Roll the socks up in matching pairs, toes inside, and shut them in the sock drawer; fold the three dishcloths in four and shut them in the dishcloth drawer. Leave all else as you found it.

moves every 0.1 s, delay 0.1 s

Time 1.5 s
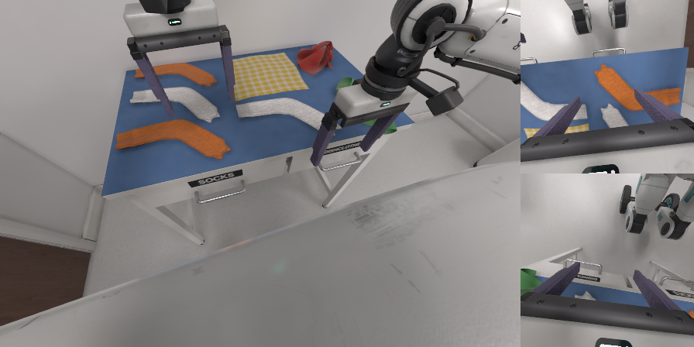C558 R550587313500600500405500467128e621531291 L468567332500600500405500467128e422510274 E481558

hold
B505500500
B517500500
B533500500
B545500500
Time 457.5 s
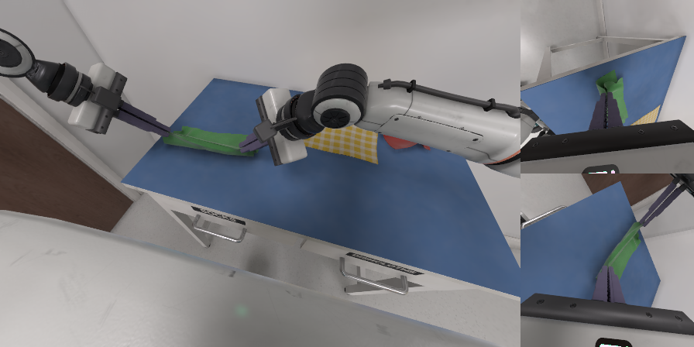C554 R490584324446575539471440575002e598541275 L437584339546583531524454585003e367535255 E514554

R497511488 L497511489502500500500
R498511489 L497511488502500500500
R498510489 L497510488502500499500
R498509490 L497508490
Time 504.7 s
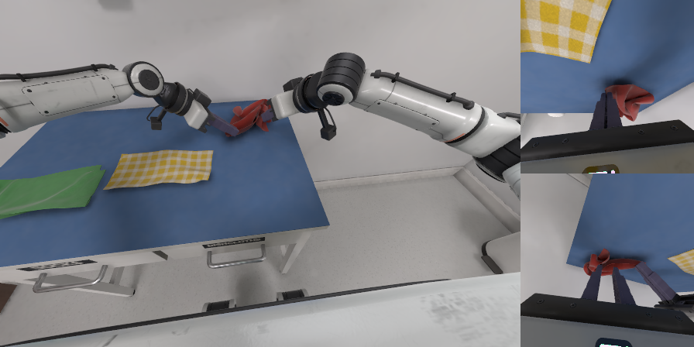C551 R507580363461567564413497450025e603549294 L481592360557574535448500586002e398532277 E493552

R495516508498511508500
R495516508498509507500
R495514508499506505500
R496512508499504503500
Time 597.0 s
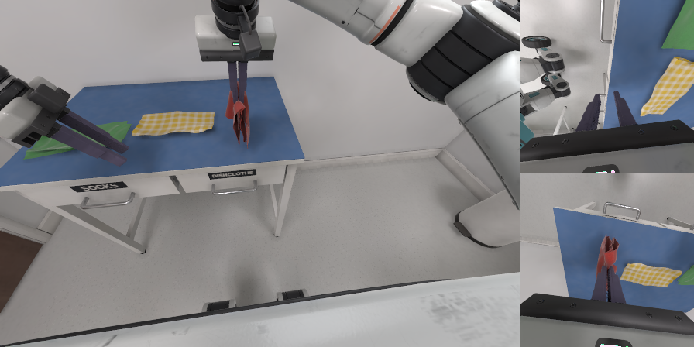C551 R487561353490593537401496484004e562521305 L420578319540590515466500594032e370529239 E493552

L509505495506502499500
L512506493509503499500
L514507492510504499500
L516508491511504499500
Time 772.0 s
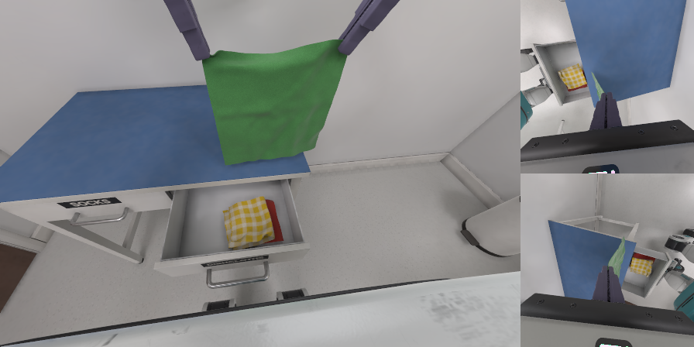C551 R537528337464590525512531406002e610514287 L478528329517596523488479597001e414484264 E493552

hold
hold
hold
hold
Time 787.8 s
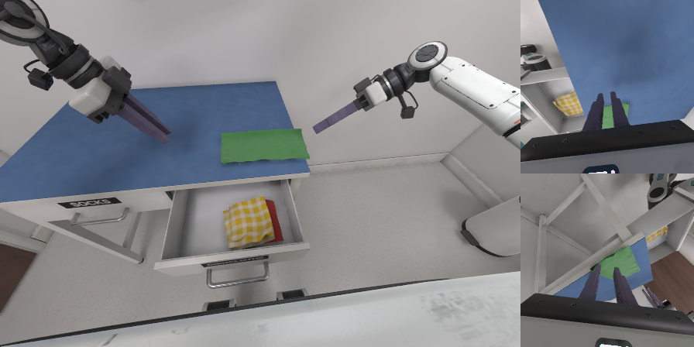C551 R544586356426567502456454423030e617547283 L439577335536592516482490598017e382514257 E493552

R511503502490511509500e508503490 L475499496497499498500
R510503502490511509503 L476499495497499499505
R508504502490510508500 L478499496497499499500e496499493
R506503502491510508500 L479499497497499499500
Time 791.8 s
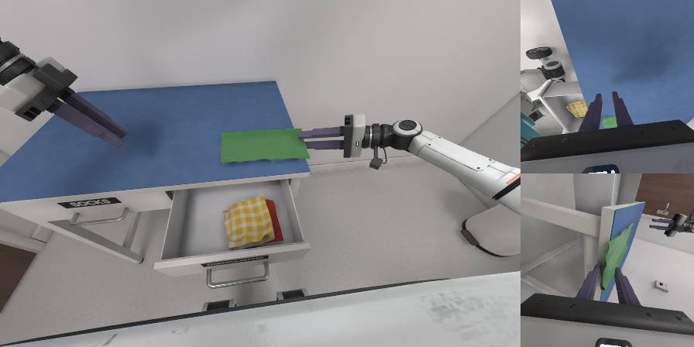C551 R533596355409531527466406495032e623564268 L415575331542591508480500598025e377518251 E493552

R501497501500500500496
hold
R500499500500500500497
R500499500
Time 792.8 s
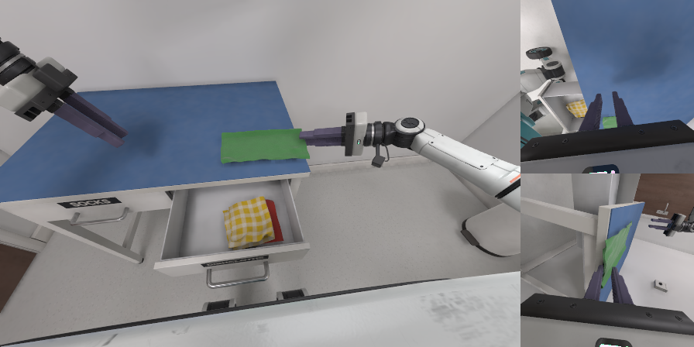C551 R533595355409531527466406495020e623563268 L415575331542591508480500598025e377518251 E493552

R501502500
R501503500500500500495
R501504500
R501503500500500500497
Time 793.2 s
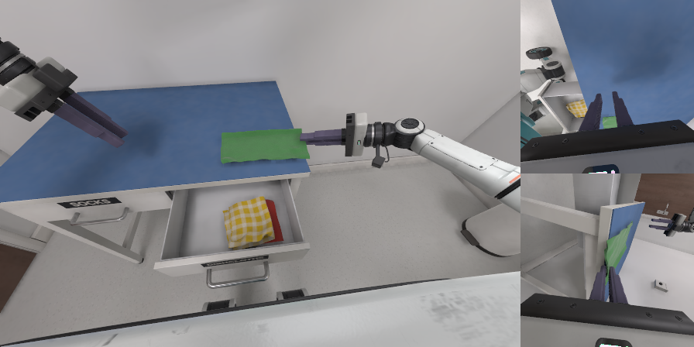C551 R534596355409531527466406495008e623564268 L415575331542591508480500598025e377518251 E493552

R500502500
R500502500500500500497
R501501500
R501501500
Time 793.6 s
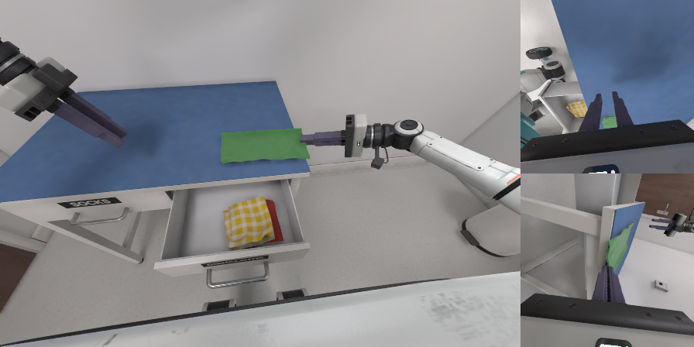C551 R534596355409531527467406495003e623564268 L415575331542591508480500598025e377518251 E493552

R501501500500500499504
hold
hold
hold
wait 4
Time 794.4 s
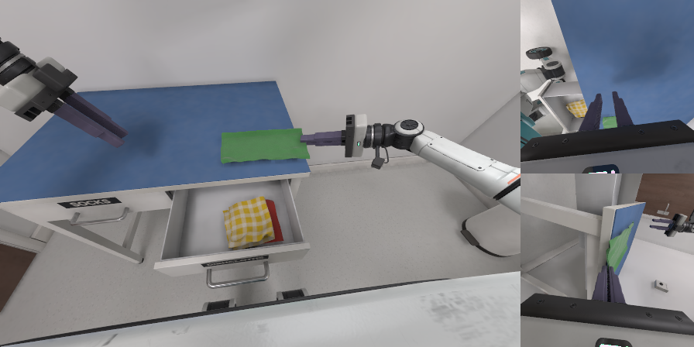C551 R534596355409531527466406495003e623564268 L415575331542591508480500598025e377518251 E493552

hold
R500497500500500498500
R499494500500500495500
R498491500501500493500
R497488500501500492500
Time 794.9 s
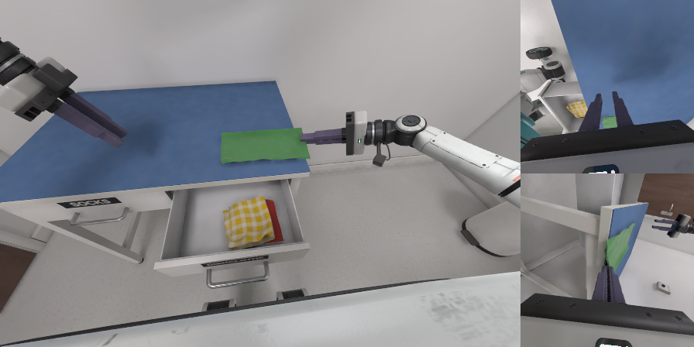C551 R534595355410535527463407495003e624562268 L415575331542591508480500598025e377518251 E493552

R495485500501500491500
R493483500501499489500
R490482499501499487500
R488482498501499485500e496479514
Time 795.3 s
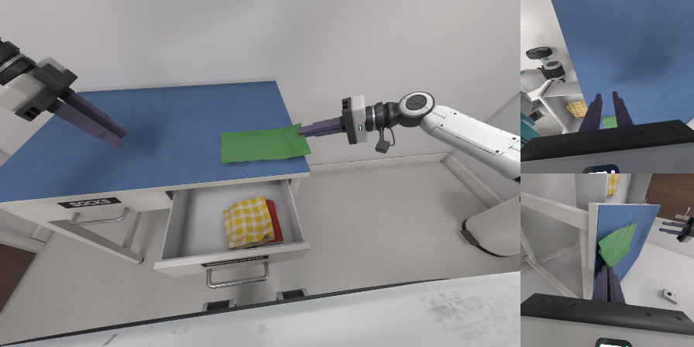C551 R531588355417549528448415493003e625555271 L415575331542591508480500598025e377518251 E493552

R487483499501499484500e493478517
R486484499501499484500
R486486499502500484500
R485487499502500484500
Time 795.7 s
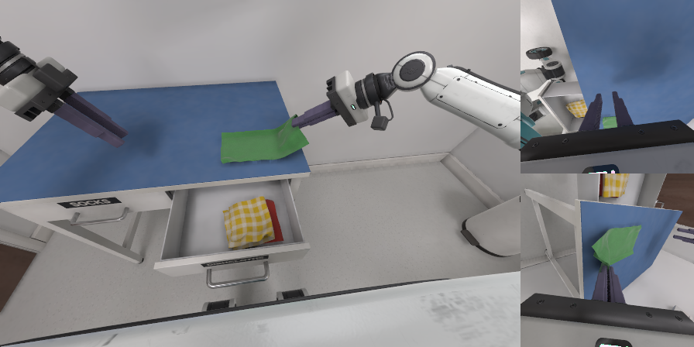C551 R525581355431567528429430491003e621546278 L415575331542591508480500598025e377518251 E493552

R487488499502500487500
R490491499502500490500
R495495500501500494500
hold
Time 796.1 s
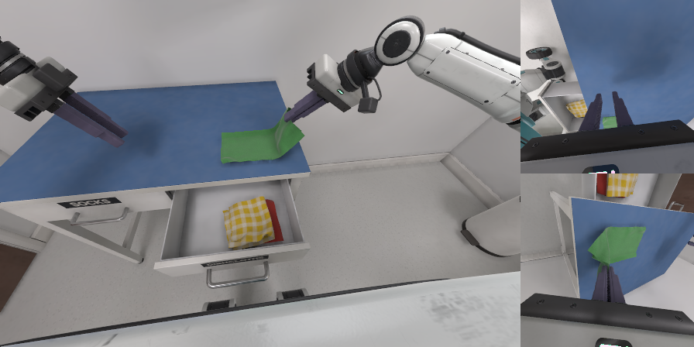C551 R520576354445577531417445489003e615540286 L415575331542591508480500598025e377518251 E493552

R500500500
hold
hold
hold
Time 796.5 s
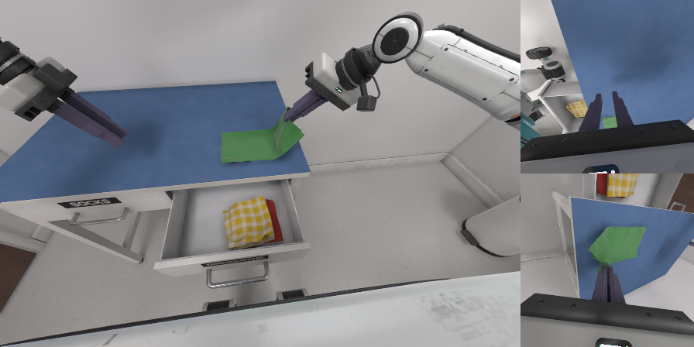C551 R520576354445578531417446489003e614540287 L415575331542591508480500598025e377518251 E493552

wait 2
R493497499500500495500
R485494499501500489500
R480492499501500484500
R479492498501500482500
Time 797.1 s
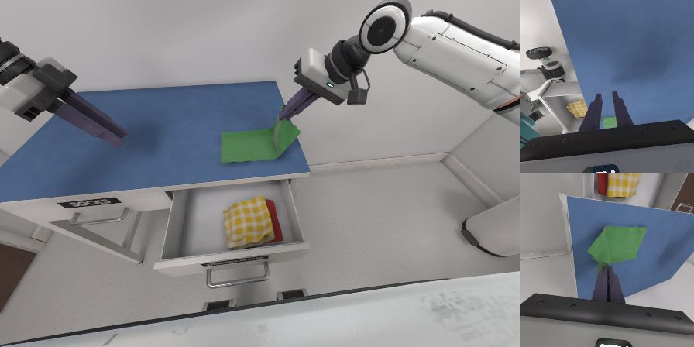C551 R516574354454583531411455488003e609537291 L415575331542591508480500598025e377518251 E493552

R478493498502500483500
R477495498502499484500e458476518
R479498498502500485500
R480500498502500486500
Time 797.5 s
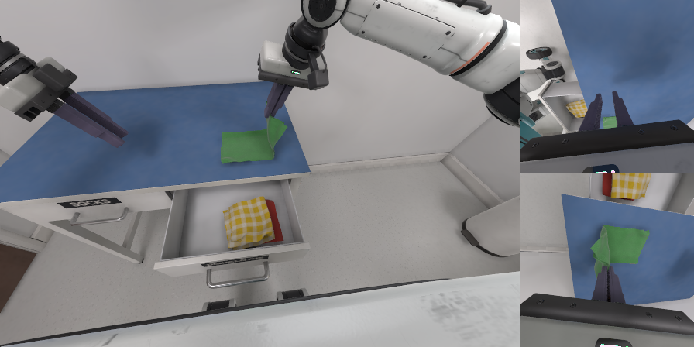C551 R506571353476591533403480487003e591527301 L415575331542591508480500598025e377518251 E493552

R480502498502500487500
R480503498502500488500
R480504499502499489500
R481505499501499490500
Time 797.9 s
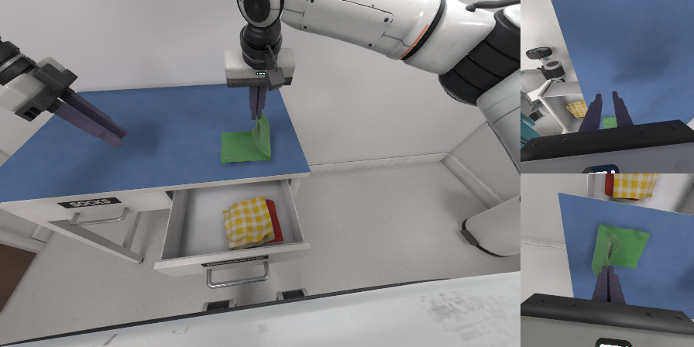C551 R498572352493593535401498487003e573521305 L415575331542591508480500598025e377518251 E493552

R481508498502500490500
R481510498502500490500
R482512498502500491500
R483513498501500491500
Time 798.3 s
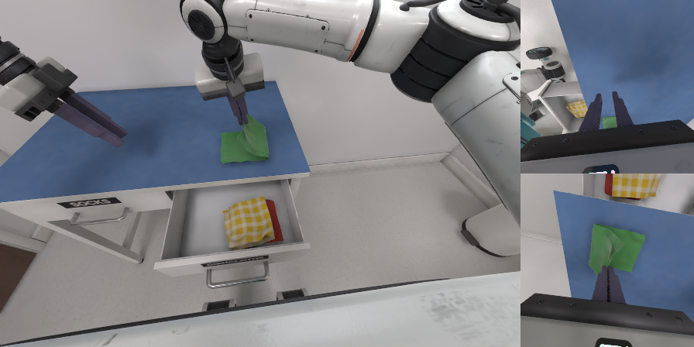C551 R488576351510592537402516486003e556520305 L415575331542591508480500598025e377518251 E493552

R486513499501500492500
R489510499501500495500
R494505499501500498500
hold
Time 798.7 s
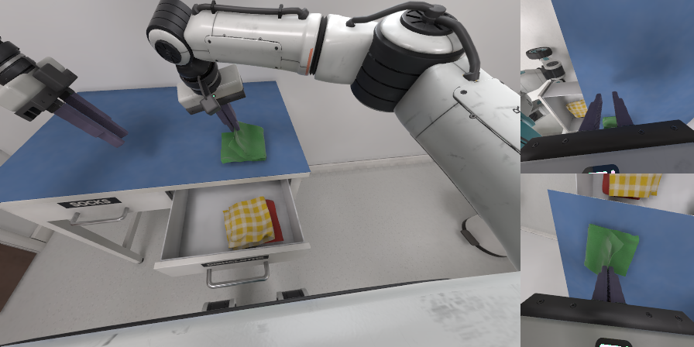C551 R483581351519590538404525487003e542522303 L415575331542591508480500598025e377518251 E493552

R500500500500499500500
hold
hold
R499501500
R495506500501500500500
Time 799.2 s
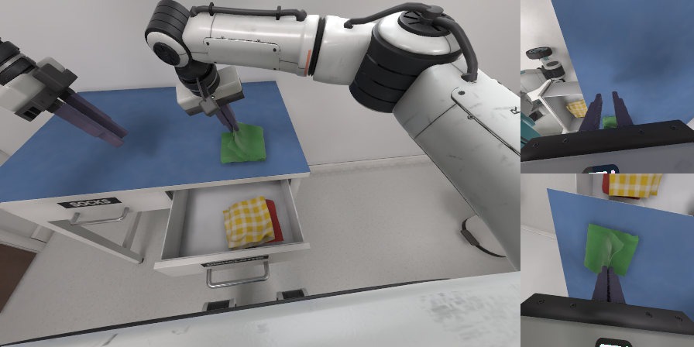C551 R483581351519590539404526486003e542522303 L415575331542591508480500598025e377518251 E493552

R490512499502500500500
R487516498502499500500
R488516498502499500500e489506498
R491513499502500501500e494502498
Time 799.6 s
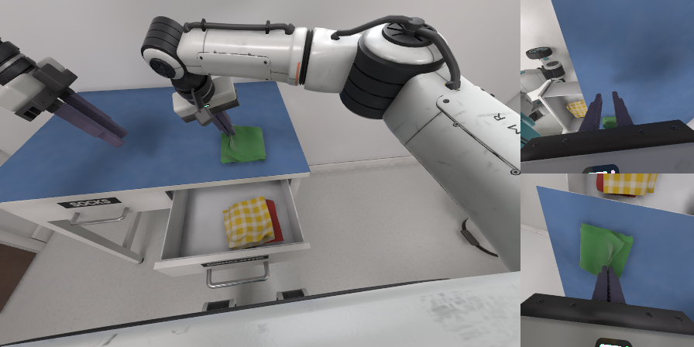C551 R479586350518589541404526486003e539525302 L415575331542591508480500598025e377518251 E493552

R494511499e497503499
R496509500501499500500e497506500
R497508500
R497506500
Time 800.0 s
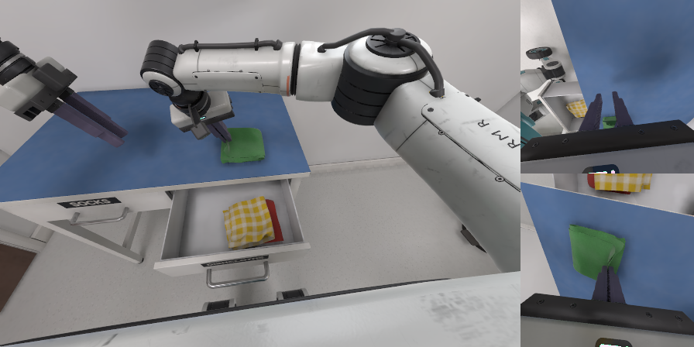C551 R476591350518589543404526486003e536527302 L415575331542591508480500598025e377518251 E493552

R498504500
R499503500
hold
hold
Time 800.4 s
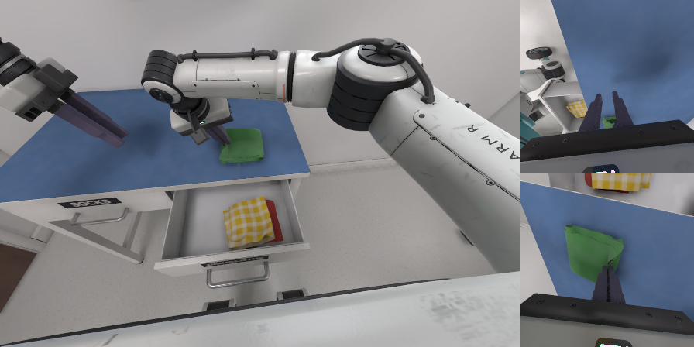C551 R475594350518588543404526486003e535528301 L415576331542591508480500598025e377518251 E493552

hold
R500500500500500500510
R500499500500500500506
R500499500500500500510
hold
R499500500500500501500
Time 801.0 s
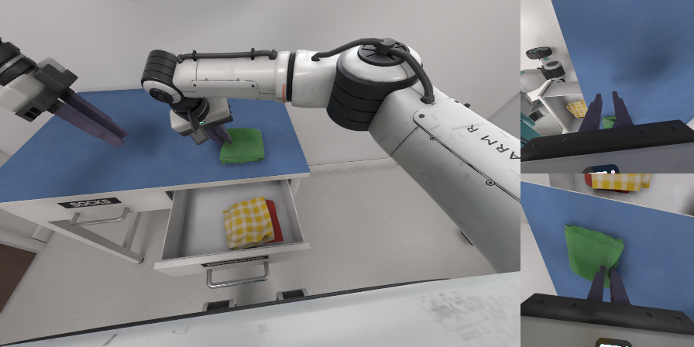C551 R475593350518588543404526486013e535528301 L415575331542591508480500598025e377518251 E493552

R497500499500500502500
R495500499500500503500
R492500499500500503500
R491501498499500504500
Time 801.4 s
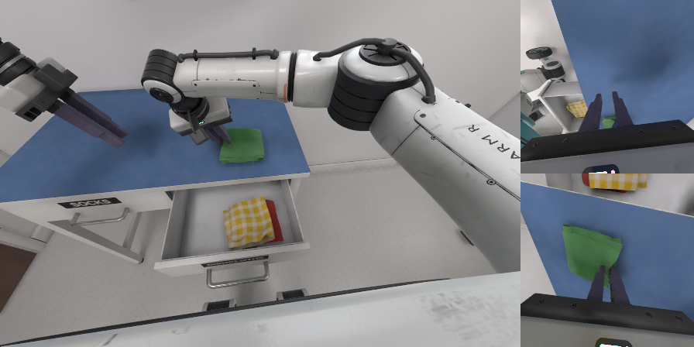C551 R474593350516589543404524486013e536528302 L415575331542591508480500598025e377518251 E493552

R491501498499500505500
R493499499500500505500
R493495499500500504500
R494492499499500503503
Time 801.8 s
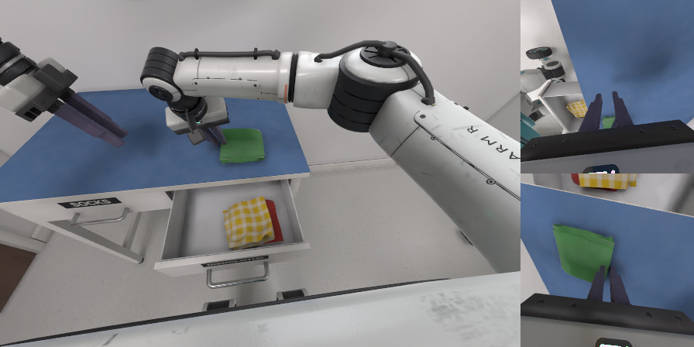C551 R470593349509590542402517486013e536529302 L415575331542591508480500598025e377518251 E493552

R495489499499500503500
R498487499499500503508
R502484500
R507482500499500501513
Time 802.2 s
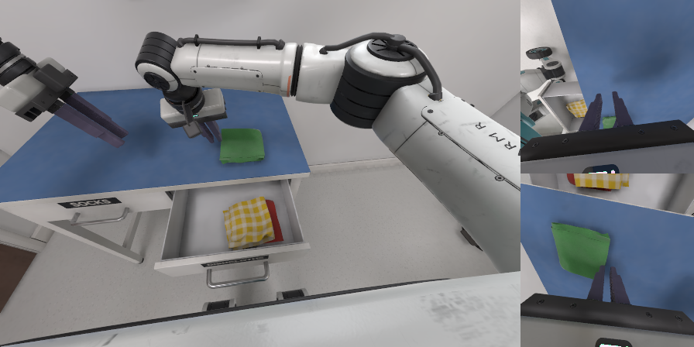C551 R468589348505591541402512486013e537527302 L415575331542591508480500598025e377518251 E493552

R510481500498500501500e511489502
R512483500498501501504e514487501
R514485500499501501500e516491502
R516489499498500502503e520496504
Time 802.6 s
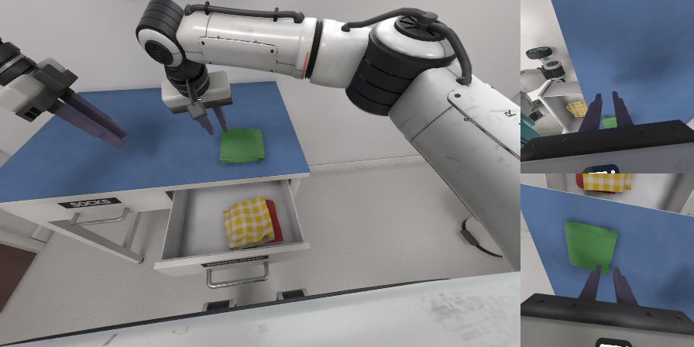C551 R471582349504592540401510486030e542523303 L415576331542591508480500598025e377518251 E493552

R519492500499500503500e525499505
R524495502499501504503e530500505
R528497502499501505500e536500504
R529497502499501505500
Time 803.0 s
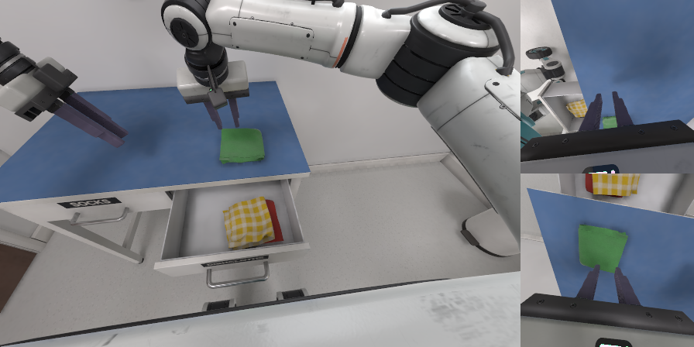C551 R481577349500593538401505487036e554522305 L415575331542590508480500598025e377518251 E493552

R529497502499501505500
R525498502499500504505
R520498502499500503500
R513499502
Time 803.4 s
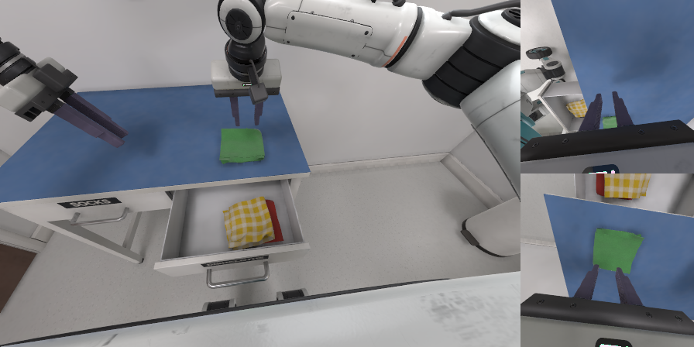C551 R493575350493593537401497487041e570523305 L415575331542591508480500598025e377518251 E493552

R506500501
hold
hold
R503508501500501500500
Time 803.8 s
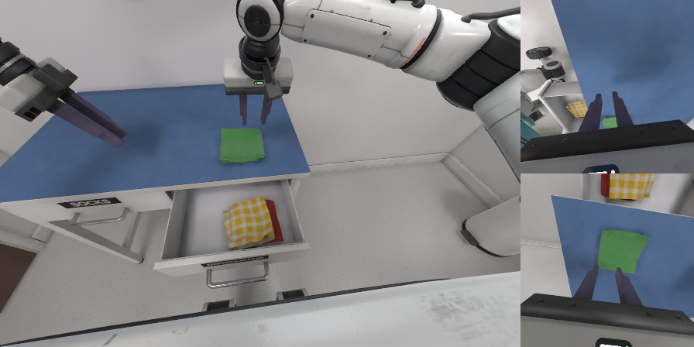C551 R497575350491593537401496488041e574523305 L415575331542591508480500598025e377518251 E493552

R506516502
R508522502
R508524502500501500500
R507524502e505508500
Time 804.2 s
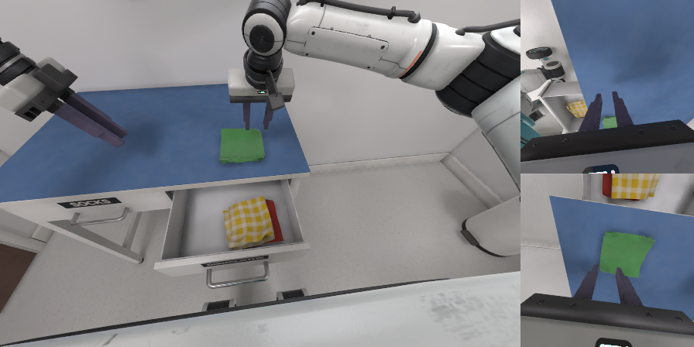C551 R498580351492593537401496488041e576527305 L415575331542591508480500598025e377518251 E493552

R504521501
R502517501
R501514500
R500511499500500499500
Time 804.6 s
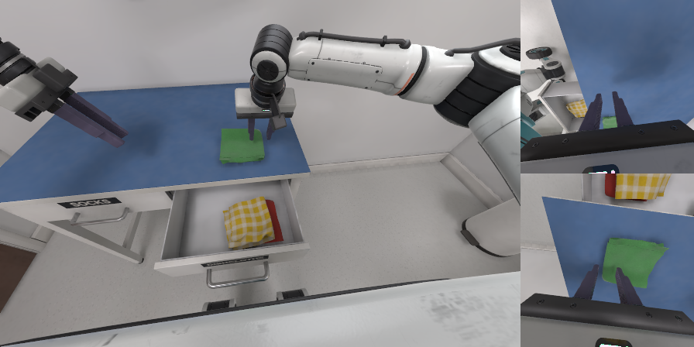C551 R501590351492593537401496489041e578531305 L415575331542591508480500598025e377518251 E493552

R500509500
R500507500
R500506500
R500505500
